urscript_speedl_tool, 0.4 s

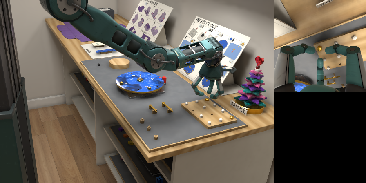R 317 581 1141, -1 100 0, -43 0 -90, 31, tips 0 -24 137, 21 12 137, -21 12 136. Base. Camera 1467, 2 45 89, 100 -4 0

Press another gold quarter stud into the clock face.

speedl(in_tool([0.001, -0.003, 0.049, 0.00, 0.00, 0.00]), a=5)
rq_move(227)
set_thumb([0.000, 0.011, -0.010])
set_index([-0.017, -0.009, -0.012])
set_middle([0.015, -0.009, -0.014])
set_base([0.000, 0.000, 0.000])
